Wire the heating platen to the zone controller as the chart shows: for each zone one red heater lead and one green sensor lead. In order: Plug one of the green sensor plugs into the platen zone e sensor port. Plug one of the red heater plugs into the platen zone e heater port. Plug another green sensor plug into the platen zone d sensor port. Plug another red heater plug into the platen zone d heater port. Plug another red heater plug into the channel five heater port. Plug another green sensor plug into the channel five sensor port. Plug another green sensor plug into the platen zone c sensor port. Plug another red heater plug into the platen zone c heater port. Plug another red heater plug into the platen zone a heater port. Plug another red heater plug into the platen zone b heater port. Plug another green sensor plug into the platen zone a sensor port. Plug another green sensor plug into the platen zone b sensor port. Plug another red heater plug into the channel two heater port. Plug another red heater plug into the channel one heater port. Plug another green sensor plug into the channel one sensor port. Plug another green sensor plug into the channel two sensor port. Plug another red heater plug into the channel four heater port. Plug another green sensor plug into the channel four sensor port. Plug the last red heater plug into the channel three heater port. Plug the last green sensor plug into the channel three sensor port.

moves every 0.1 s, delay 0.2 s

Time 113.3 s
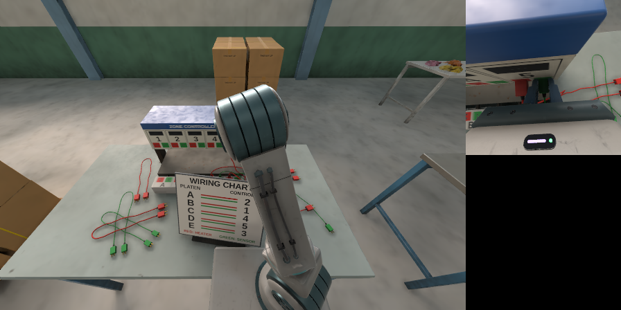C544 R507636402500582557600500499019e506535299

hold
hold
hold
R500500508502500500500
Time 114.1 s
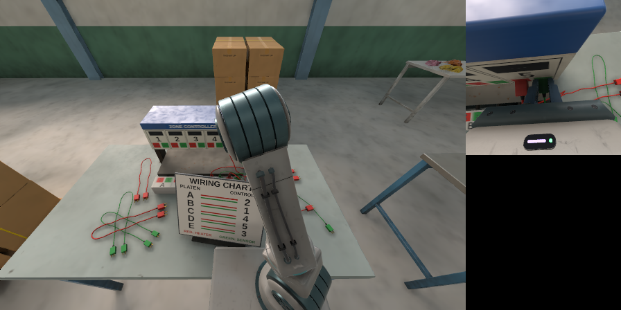C544 R507636401500581558600500499019e507534299

hold
hold
R500500501501500500510
hold
R501500501
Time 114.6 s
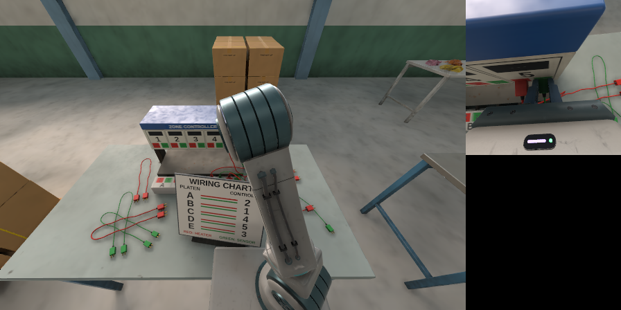C544 R507636401500581559600500499019e507534298

hold
R501497500
R501493497
R500485492
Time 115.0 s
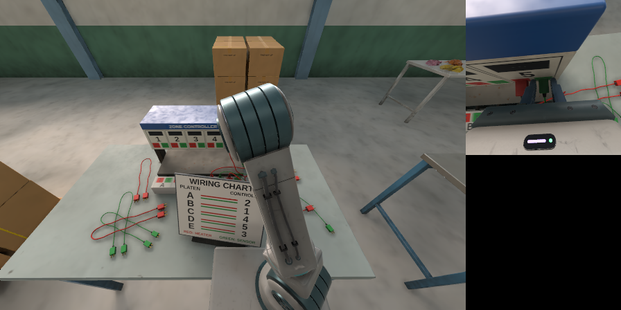C545 R507636401500580559600500499029e507534297

R500476486
R505476488501497497500
R513487496504493493500
R520500504505489491500
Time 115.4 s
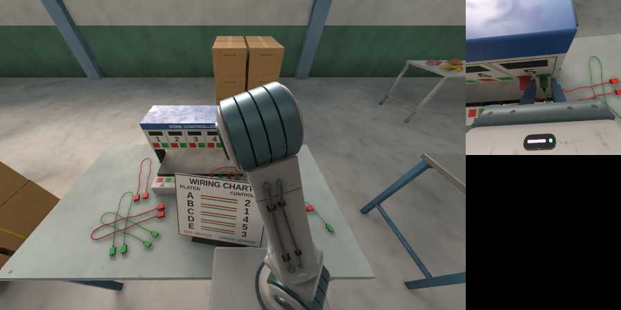C544 R508627397500580560600499501029e508530289

R525509509504487489500
R526513510502486488500
R523515509500486488500
R521515508499486490500
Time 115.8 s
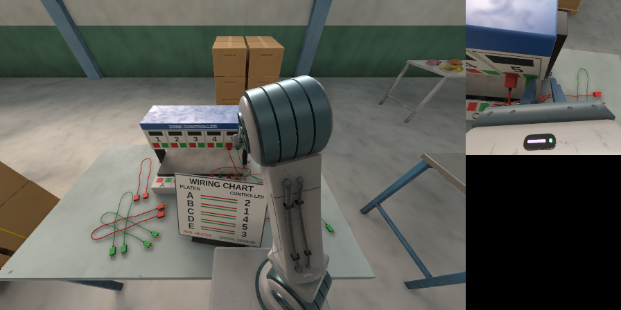C544 R518630399501576565597482519029e517529293

R520515507498486491500
R519514508497486492503
R517514508496485492500
R517514508495484493500
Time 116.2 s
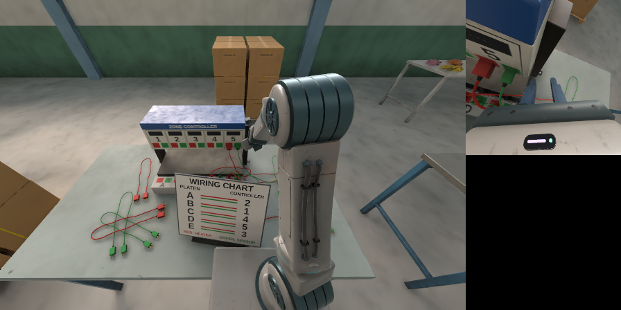C544 R526637402499578562587470540032e529531302

R516514508494482495500
R517514506493479496503
R518513503492476497500
R518512497489473499500
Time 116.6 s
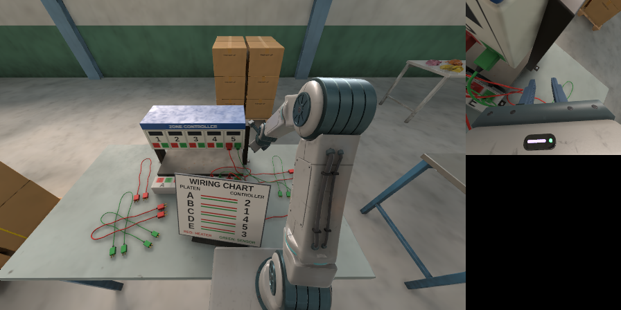C545 R533643406490584553569467565035e545535309

R518511490487470501500e549520512
R517508483486467504500e545522510
R516505476486466507500
R516504471486467508500
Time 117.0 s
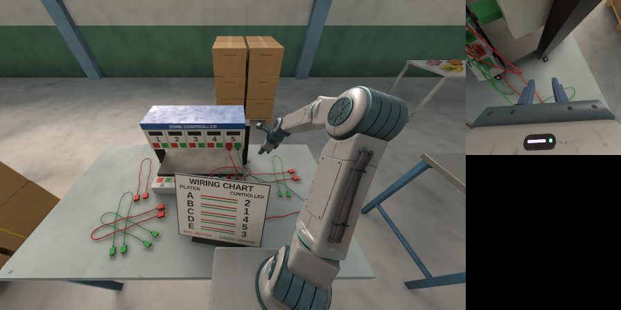C545 R541647402470591528533483593035e566543314

R516505469487467508500
R516506468488466508500
R517509467488466508500
R518512467488466508500
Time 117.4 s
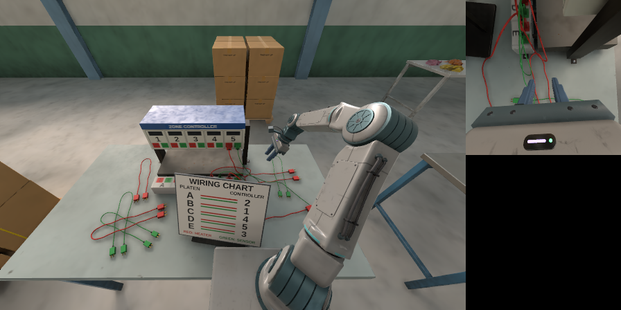C545 R548649389455589491484502599035e580554318

R519516469488465508500
R518520472489465507500
R517524476491465507500
R516527480493464508500
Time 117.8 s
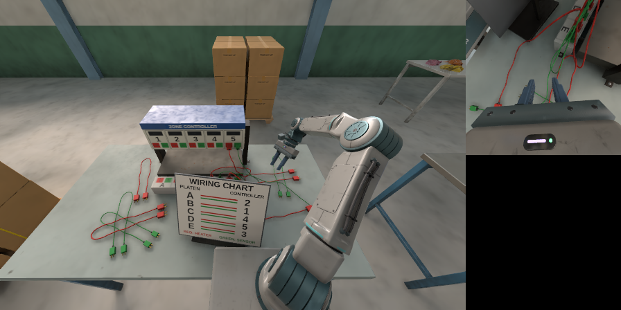C545 R556655375459578453436512576035e586567326

R516531484493464508500
R515532488494466507500
R512530492495470507500
R509524494497476506500
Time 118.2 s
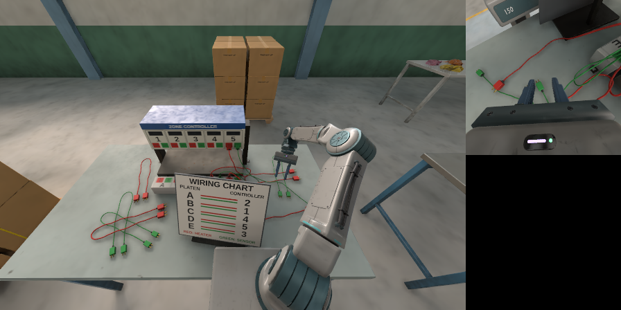C545 R563668368481569430406507532035e586582335

R507517496498484504500
R504509498499491502500
hold
R500501500500499500500
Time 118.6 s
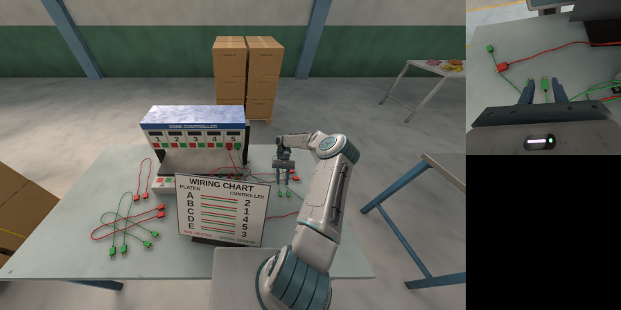C545 R567675366495565424400500506035e584589339

R500500500
hold
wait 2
R500505498
R499510495
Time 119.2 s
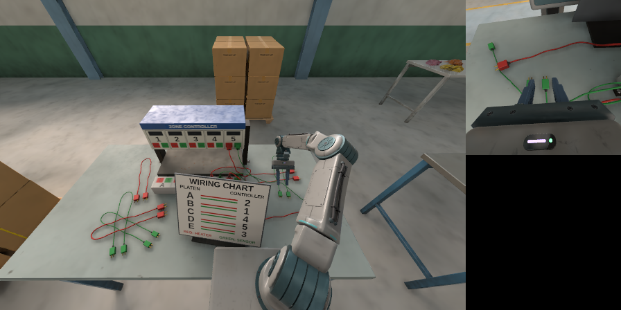C544 R567676366496565424400500505035e584589339

R499515493
R499518491
R499517492
R499513494
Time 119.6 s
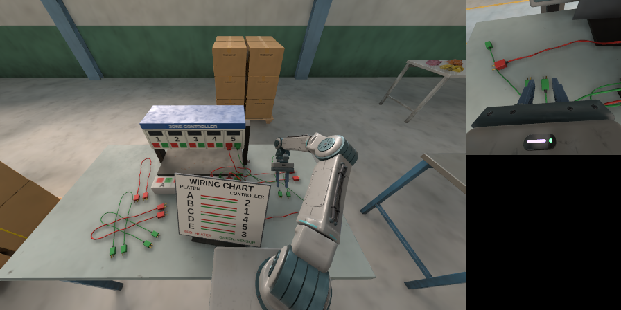C544 R566681364496565424400500505035e585591340

R499511496
R499511497
R500510499
R500509500
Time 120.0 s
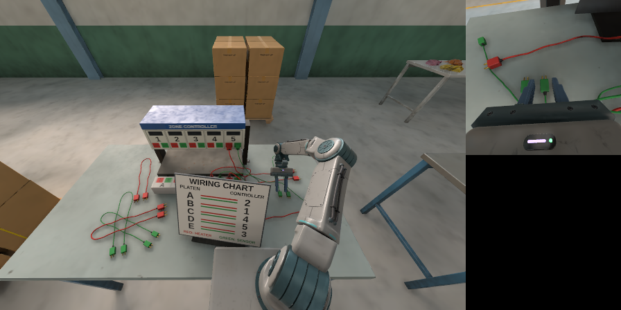C544 R566686362496565424400500506035e585594340

R500507500
R500504500
R500502500
hold
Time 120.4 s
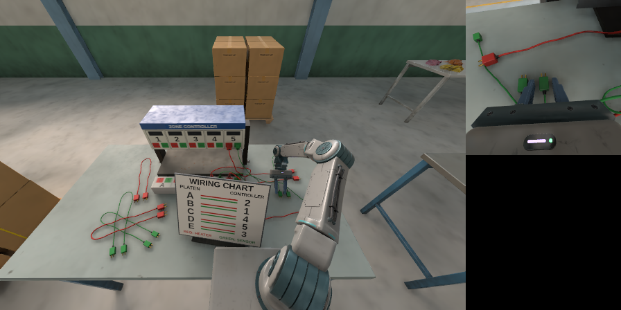C545 R566690361496565424400500506035e585596341

R500501500500500500465
hold
hold
hold
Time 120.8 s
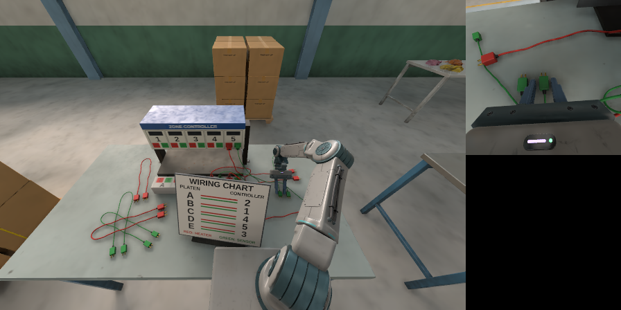C544 R566690362496565424400500506019e585596341

R500498500
R500495500
R500489500
R500482499
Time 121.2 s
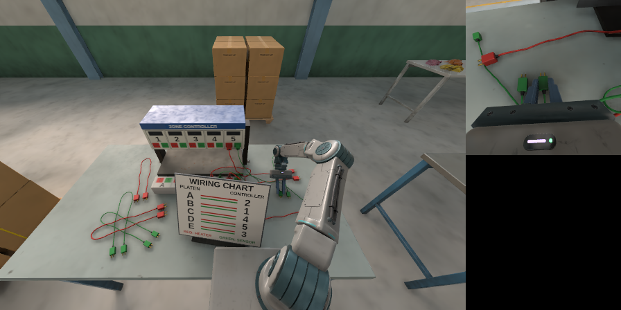C545 R566689362496565424400500505019e585595340

R500479499
R500479500
R500484501
R499492500
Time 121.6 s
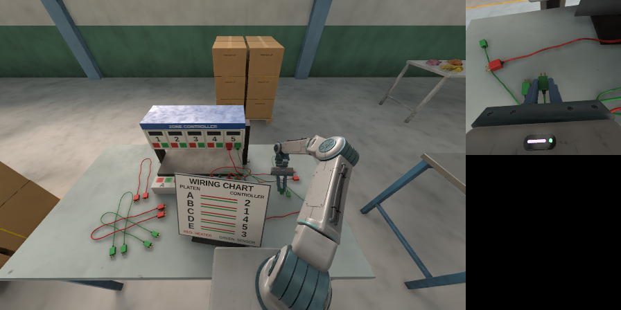C544 R566680362496565424400500506019e585589338

hold
hold
hold
R497491498501500495500
R492481496503501490500
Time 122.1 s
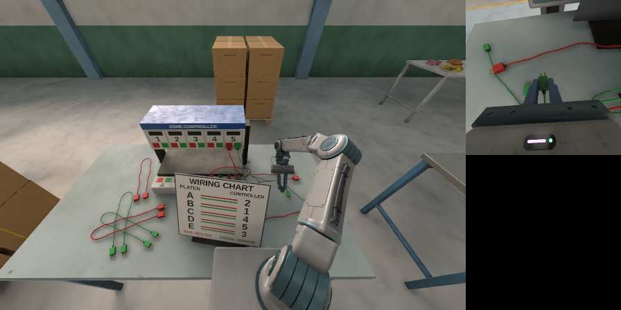C545 R566679361496565424400500506019e585588338

R484468494505502483500
R479459491507503478500
R474457490510504476500
R469459489511505476500
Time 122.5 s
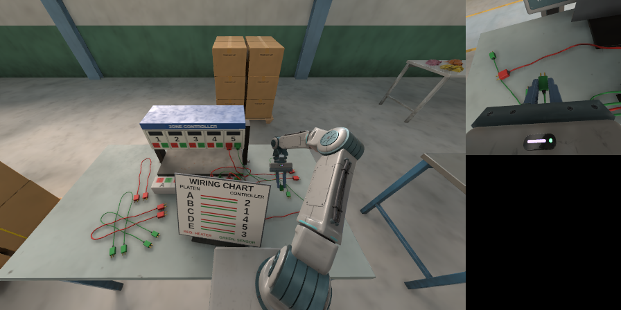C545 R559667359510570429403523509019e576572335

R464462491512507476500
R459467493513508477500
R455472495514508479500
R453477498514508481500
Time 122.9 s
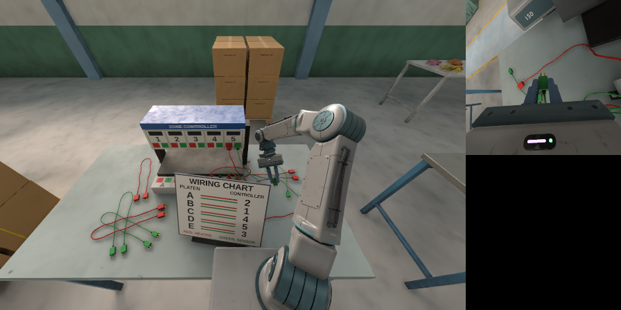C545 R547652355528574439417550523019e558553328

R450481501515509483500
R448484503515510484500
R447487505516510485500
R447490507516510487500
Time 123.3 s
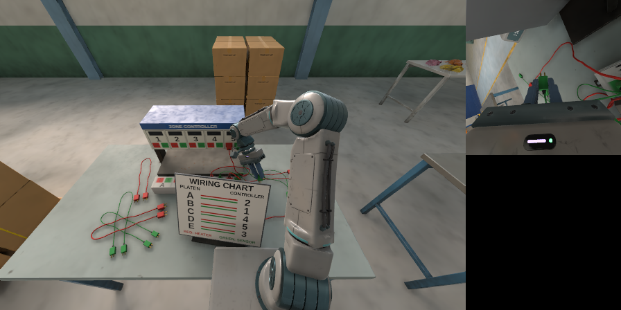C545 R525642355542576451438564545019e540547326

R447492508517510488500
R447494510518510489500
R447496512519511490500
R447498515521511492500
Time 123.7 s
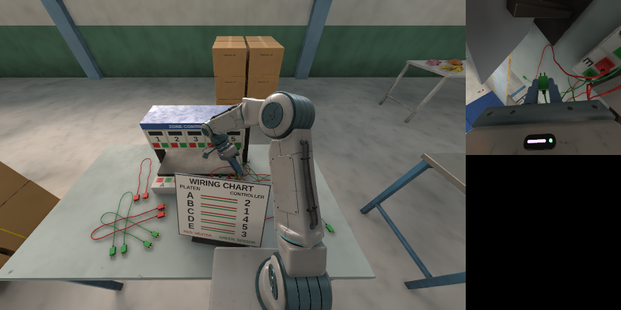C545 R502638359552577463459560569019e523549326

R448502517522511492500e461517503
R448507519524511493500e459522503
R452516521525511494500
R457525522524511494500
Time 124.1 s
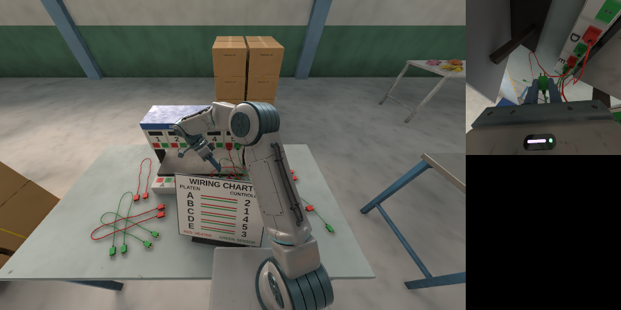C544 R479638366557579479480538590019e505557328

R465535521521510494500
R473543519518508495500
R484544512511504497500
R494541506505502499500
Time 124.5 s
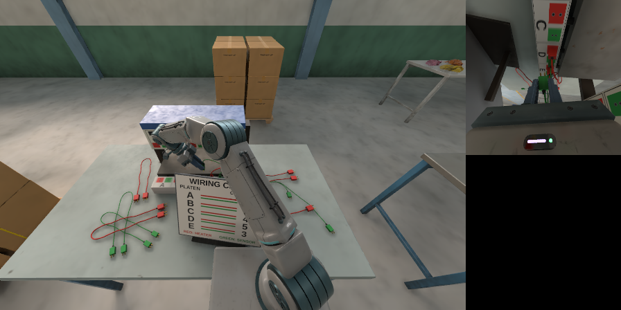C545 R461650375563578496497507600019e488572329

R500534503
R501525501
R501516500
R501509500
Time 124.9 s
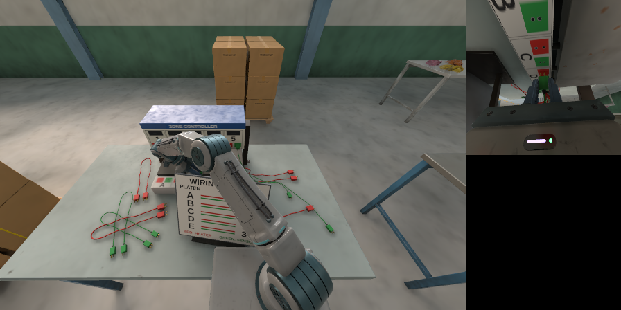C545 R458666377564576500501500600019e483582331

R501504500
hold
hold
hold
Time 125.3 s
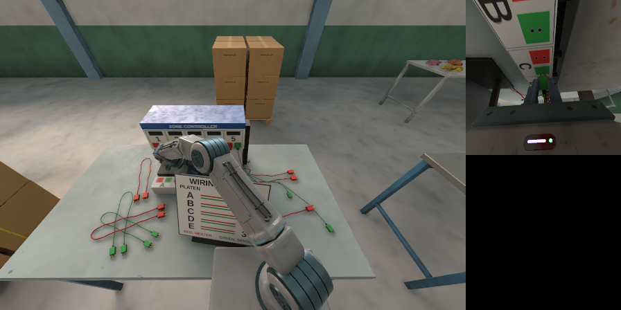C544 R458669377564577500501500600019e483583332

hold
R501500499
R502500499
R503501500500500501500
R502503500
R500505500
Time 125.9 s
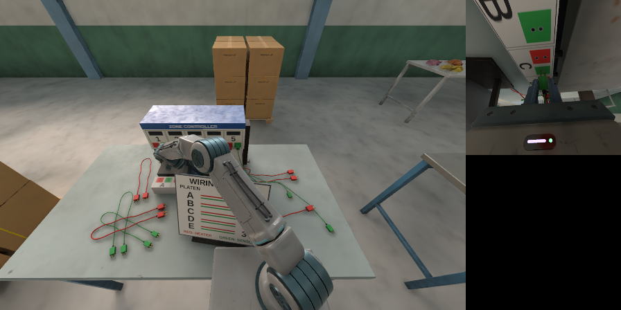C544 R459670377564577500501500600019e483582332

R500505500
R500505500
R500506500
R500507500
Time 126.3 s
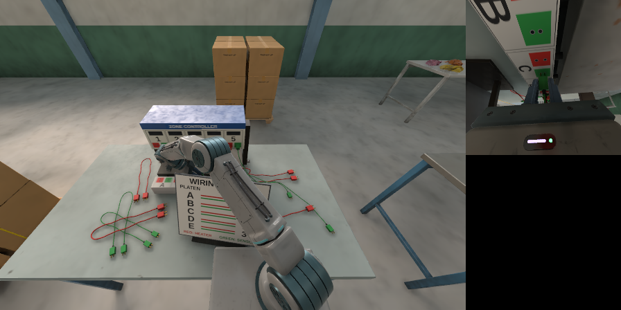C544 R459672377564577500501500600019e483583332

R500508500
R501509500
R501510500
R501511500
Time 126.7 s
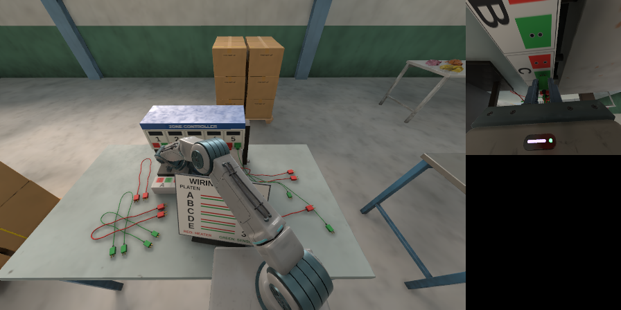C544 R459673378564577500501499600019e482585333

R501510500
R501512500
R501514500
R501516500
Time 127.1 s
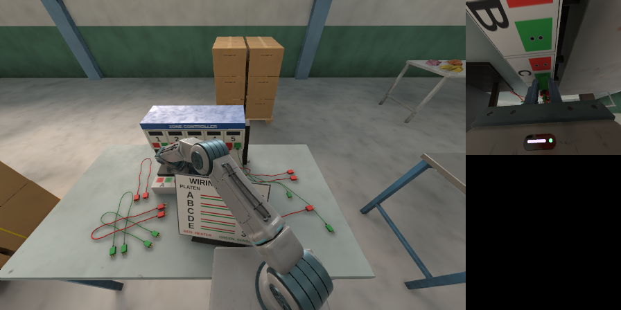C544 R459674378565576500501499600019e482586333

R501517500
R501517500
R501517500
R501517500
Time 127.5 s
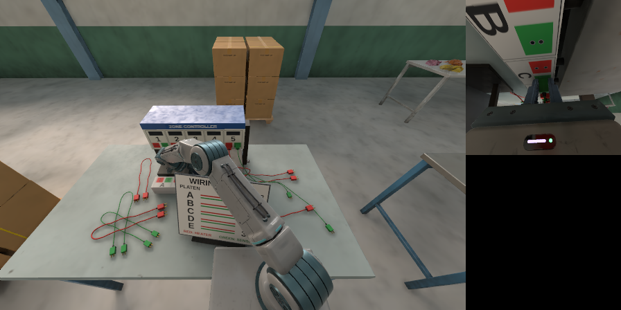C544 R458675378565576500501499600019e481587333

R499501502500500500500
hold
hold
hold
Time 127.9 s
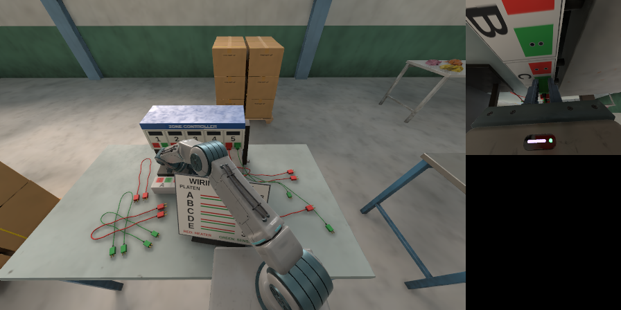C544 R459675377566575499501500600019e481587332

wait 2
R500504501
R499506501
R499503501
R499499501
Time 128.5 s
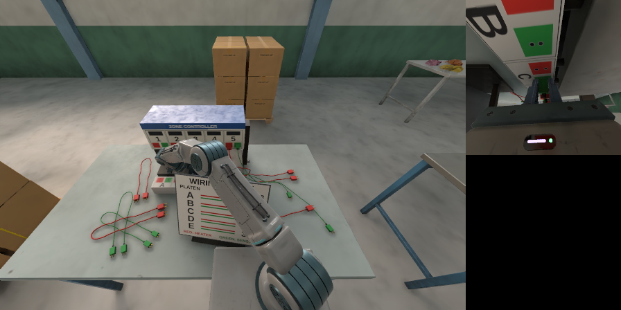C544 R458675378565576500501500600019e481587333

R500498501
hold
hold
R500500500500500500500
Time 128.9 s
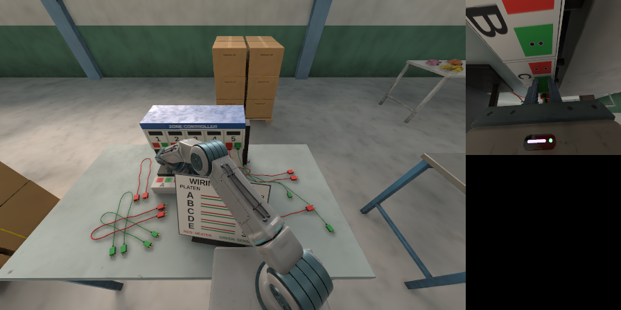C544 R459675377565576500501500600019e482586332

hold
hold
hold
R500500500500500500510
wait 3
R500498500
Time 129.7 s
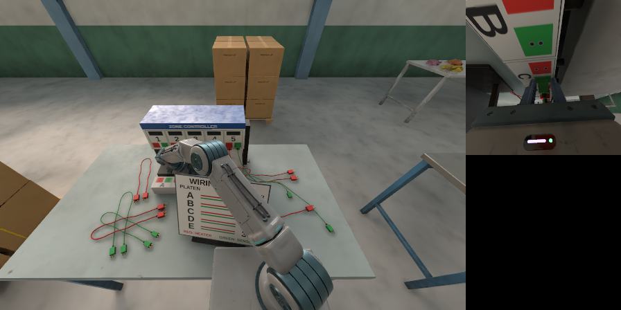C545 R459675377565576500501500600029e482587332

R498494501
R494488501
R490481500
R488475499
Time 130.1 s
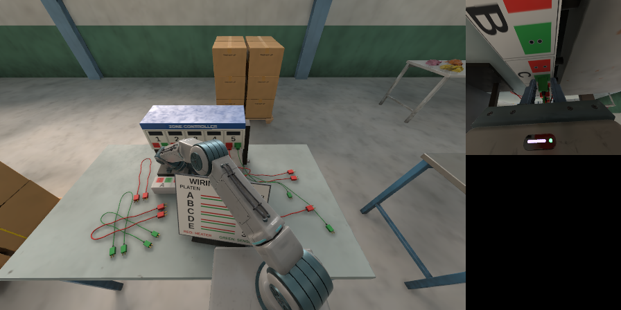C545 R457673378565576500501500600029e481586332

R487469500
R488465500
R493462500
R497465499
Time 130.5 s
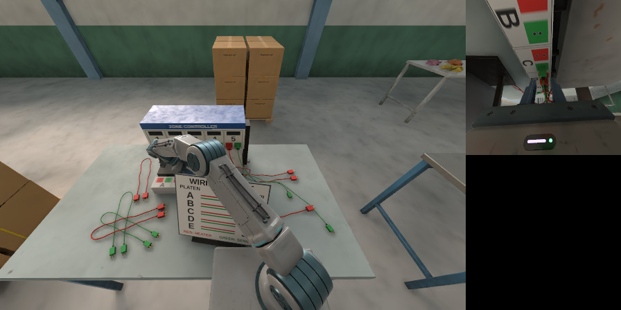C545 R452660378565576500501500600029e480583329

R500474500
R500485500
R500493500
hold
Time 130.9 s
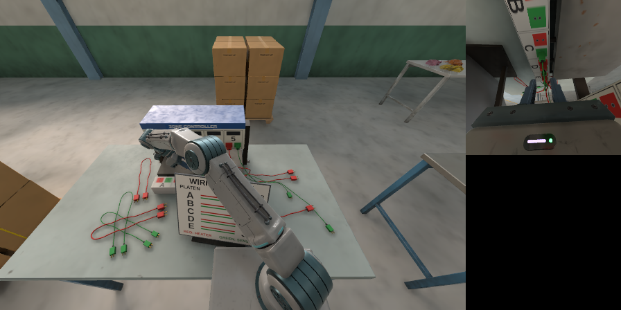C544 R451648378565576500501500600029e480578327

R501500500
hold
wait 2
B498500504
B493500512
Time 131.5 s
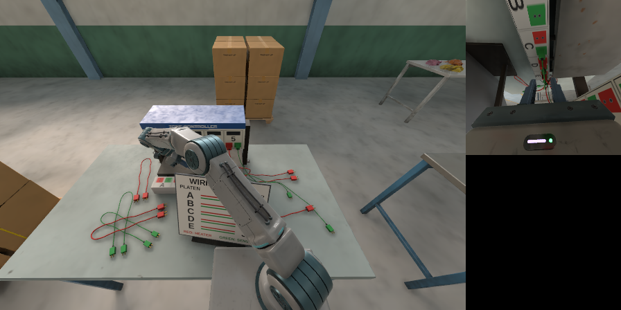C544 R451648378565576500501500600029e480578327

B486500522
R499499497 B480499532
B475499540
R499500499 B470499548
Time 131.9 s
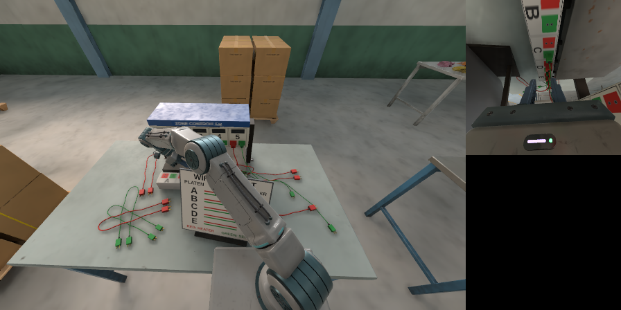C545 R451648377565576499501500600029e480578327

B466498554
R500499499 B462498562
R499499498 B458498568
B455497572
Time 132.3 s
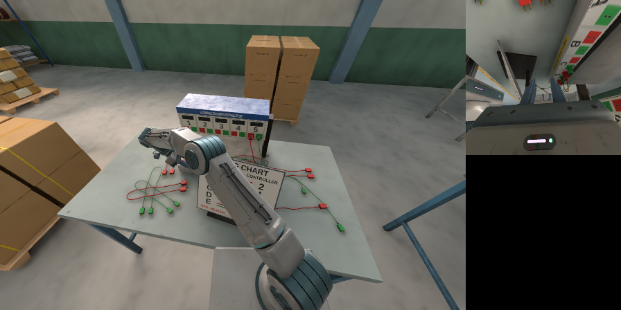C545 R451648377565576499501500600029e480578327

B453497578
B452496579
B451496579
B452496578
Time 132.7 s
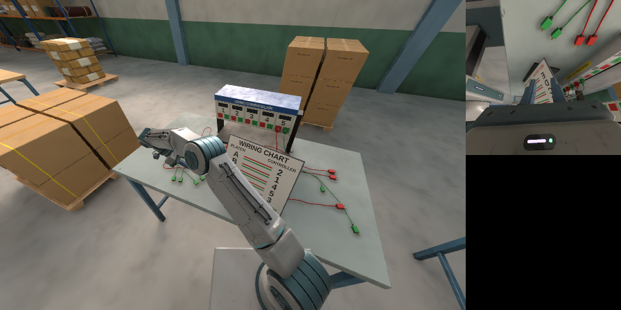C545 R451648377565576500501500600029e480578327

B453497576
B455497574
B457497570
B460497566
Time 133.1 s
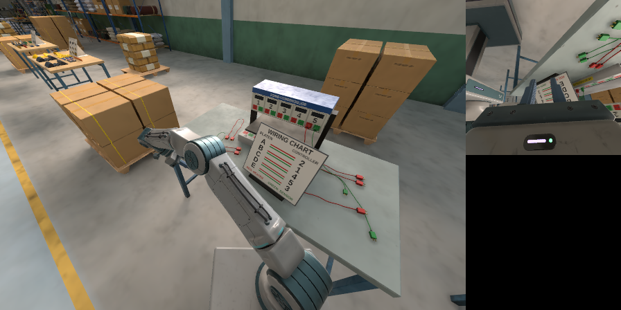C544 R451648377565576500501500600029e480578327

B464498558
R501500501 B469498550
B473498542
R501500501 B479499535
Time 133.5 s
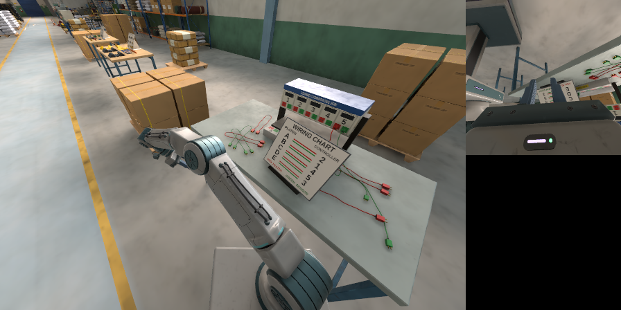C544 R451648377565576500501500600029e480578327

R501500501 B485499524
B491499516
R502501502
B503499503
